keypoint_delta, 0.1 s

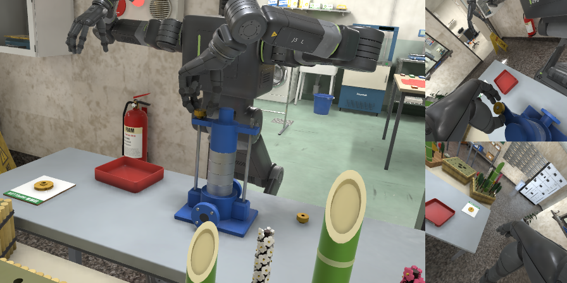R -376 132 1250, 0 100 0, -50 0 -86, 96, tips 15 -12 123, 21 106 124, 4 106 125, -13 107 122, -28 104 102. L -10 197 829, 1 100 0, 78 0 -63, 31, tips 15 -24 124, 24 -70 126, 6 -70 125, -10 -40 66, -21 -39 60. Base. Camera 455, 2 31 95, 100 -7 0

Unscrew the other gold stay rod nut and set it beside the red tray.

R499500500501501500501501500 L499502501476500489523499512t500501500m500500500r500500500l501500500 B500500500
